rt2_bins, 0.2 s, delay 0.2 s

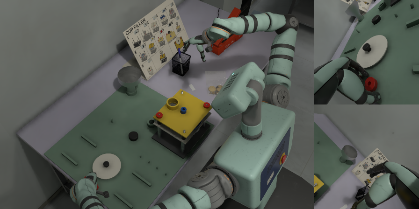R 475 -238 1096, 0 0 -100, 100 0 0, 81, tips 13 -10 103, 18 89 104, 3 90 105. L 525 386 774, 0 0 -100, -71 70 0, 27, tips 13 -12 104, 13 -66 105, 6 -37 63. Base. Camera -29 643 1993, 40 -49 -78, -78 -62 -1

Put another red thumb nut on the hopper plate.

0 128 128 128 128 128 128 0 128 128 128 128 128 128 128 128 128 128 128 128 128 128 128 192 128 125 128 128 132 128 128 128 128 128 128 128
